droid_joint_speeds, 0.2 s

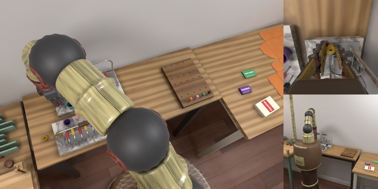R joints -30 43 34 71 -4 29 -64, 603 314 28, 5 -1 -100, 99 13 5, 24. Torso joints 412. Base. Camera 85 142 1005, 40 -22 -89, -30 -95 10

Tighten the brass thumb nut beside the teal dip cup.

[0.00, 0.00, 0.00, 0.00, 0.00, 0.00, 0.00, 0.89, 0.000, 0.000, 0.000, 0.00]
